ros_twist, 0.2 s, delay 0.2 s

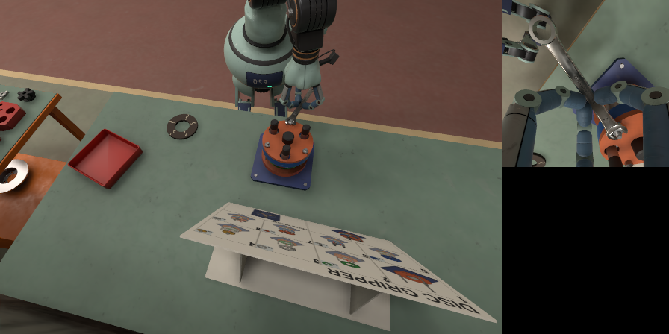R 333 81 107, 5 5 -100, 100 -5 5, 7, tips 0 -8 133, 17 10 133, -7 2 132. Base. Camera 806 -47 614, -48 -2 -88, 1 100 -2

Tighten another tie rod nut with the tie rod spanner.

twist: {linear: {x: 0.018, y: 0.028, z: 0.003}, angular: {x: 0.00, y: 0.02, z: -0.47}}
gripper: {position: 0.000}
thumb: {thumb_x: 0.000, thumb_y: 0.000, thumb_z: 0.000}
index: {index_x: 0.000, index_y: 0.000, index_z: 0.000}
middle: {middle_x: 0.000, middle_y: 0.000, middle_z: 0.000}
cmd_vel: {linear: {x: 0.000, y: 0.000}, angular: {z: 0.00}}
